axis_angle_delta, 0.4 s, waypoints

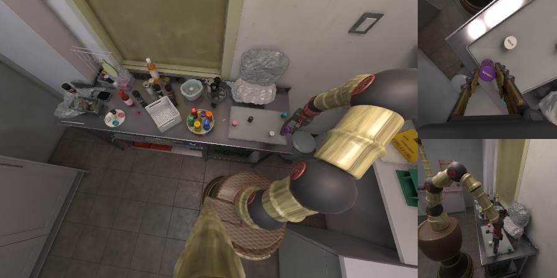R 555 -191 90, 0 0 -100, 37 93 0, 40. Base. Camera 32 204 928, 34 10 -93, 27 -96 0

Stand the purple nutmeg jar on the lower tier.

position: 0.0 0.1 3.2; rotation: -0.66 -0.75 0.00 0.1; gripper: 3.4
